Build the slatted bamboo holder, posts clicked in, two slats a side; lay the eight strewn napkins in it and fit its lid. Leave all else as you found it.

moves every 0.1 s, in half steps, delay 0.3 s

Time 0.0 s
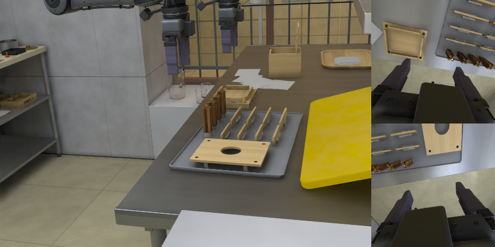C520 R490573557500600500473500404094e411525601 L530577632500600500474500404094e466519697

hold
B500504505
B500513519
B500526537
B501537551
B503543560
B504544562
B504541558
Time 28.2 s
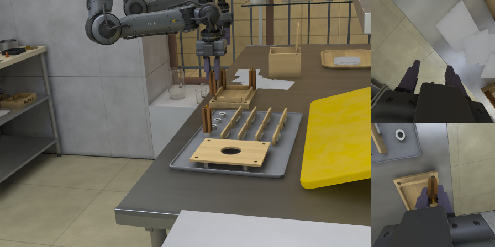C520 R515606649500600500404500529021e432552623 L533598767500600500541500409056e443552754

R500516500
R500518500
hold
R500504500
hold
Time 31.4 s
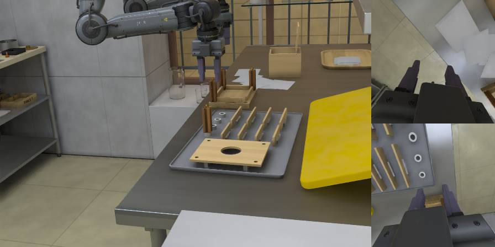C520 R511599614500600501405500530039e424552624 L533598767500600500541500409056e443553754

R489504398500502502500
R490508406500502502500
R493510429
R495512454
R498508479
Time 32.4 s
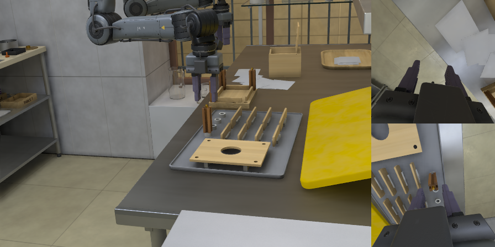C520 R507602577499600500405499532039e433553624 L533598767500600500541500409056e443553754

R500554502500502500500
R500544500498502498500
R500526500
hold
hold
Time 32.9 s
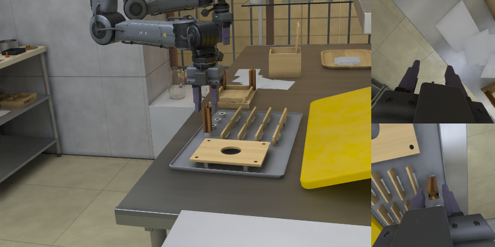C520 R507612577500600500405500532039e435553629 L533598767500600500541500409056e443553754

R500500500500500500461
hold
hold
hold
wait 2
R502496500
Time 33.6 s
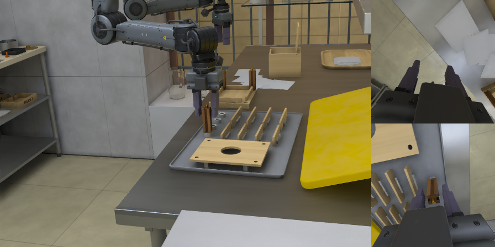C520 R507613577500600500405500533026e436553630 L533598767500600500541500409056e443553754

R505472507
R512450521
R528450552
R544466578502498500500
R548484589
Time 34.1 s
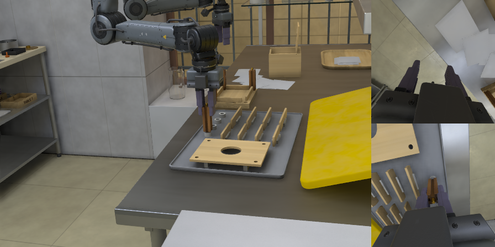C520 R507609578499600499405500533021e434553627 L532598767500600500541500409056e443553754

R549494591
R551500594500498500500
R551500594
R551500592
R549500591502498498500
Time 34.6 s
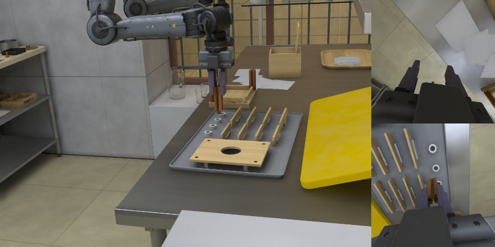C520 R519603600499600500405499531021e435553623 L532598767500600500541500409056e443553754

R549500591
R549500591500498500500
R548504587500498500500
R544508578
R531510559
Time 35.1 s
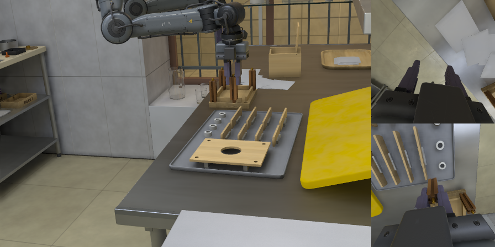C520 R533603625499600500405500530021e447552625 L532598767500600501541500409056e443553754

R519510538
R509506516
R503502505
hold
hold
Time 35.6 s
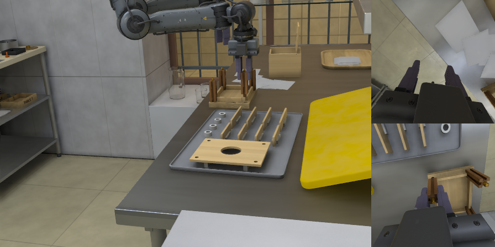C520 R542606641499600500404500529021e455551630 L533598767500600501541500409056e443553754

R498510498500498500500
R498518498
R500520500
R500516500
R500516500
